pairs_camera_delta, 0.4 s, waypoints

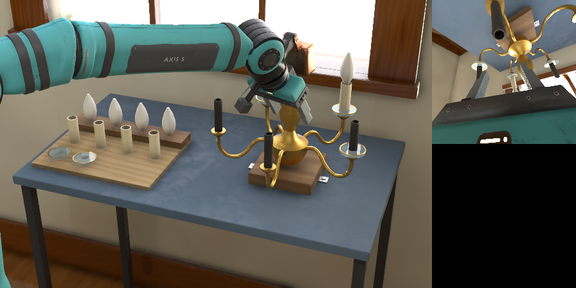R 158 -66 1517, 36 51 78, -77 -30 56, 68. Base. Camera 912, -1 -87 -49

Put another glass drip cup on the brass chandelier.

position x=-163 y=-14 z=+35 rotation rx=-0.4 ry=-15.8 rz=-8.7 | base forward=+0 left=+0 turn_left=+0.0
